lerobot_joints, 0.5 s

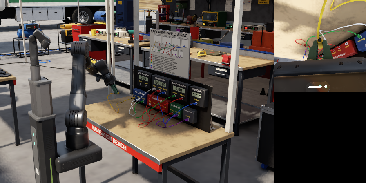R joints -46 27 88 -32 72 108, 496 212 186, 31 -39 -87, 77 64 -1, 12. Torso joints 339. Base. Camera -794 -1802 878, 57 77 -28, 81 -59 0
{"j1.pos": -46.0, "j2.pos": 26.8, "j3.pos": 88.2, "j4.pos": -31.5, "j5.pos": 72.0, "j6.pos": 108.2, "grip.pos": 11, "t1.pos": 339.2, "forward.pos": 0.0, "left.pos": 0.0, "turn_left.pos": 0.0}

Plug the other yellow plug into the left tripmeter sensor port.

{"j1.pos": -36.4, "j2.pos": 33.3, "j3.pos": 73.4, "j4.pos": -25.5, "j5.pos": 53.8, "j6.pos": 55.9, "grip.pos": 0, "t1.pos": 339.2, "forward.pos": 0.2, "left.pos": 0.0, "turn_left.pos": 0.0}
